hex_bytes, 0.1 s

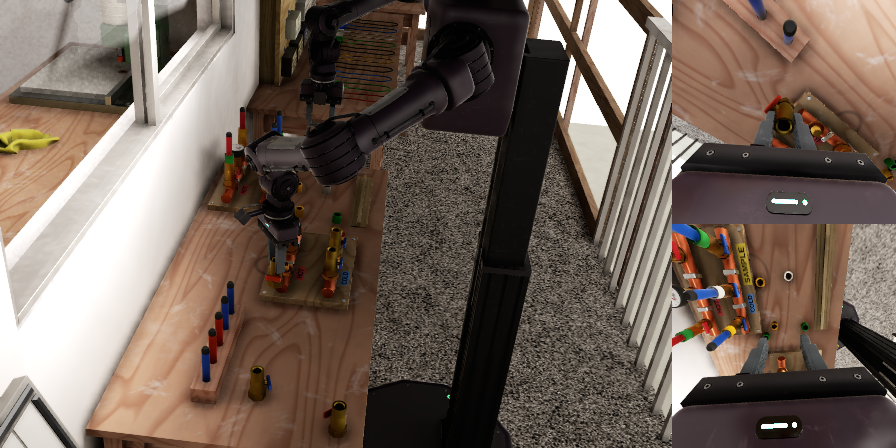R 8 841 1920, 0 100 0, 100 0 -10, 46. L -74 962 1423, 0 100 0, -48 0 88, 26. Base. Camera 1097, 3 51 86, 100 -6 0

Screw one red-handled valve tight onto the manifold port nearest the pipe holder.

80080080080080080094777986B79E804802573FFC800800800
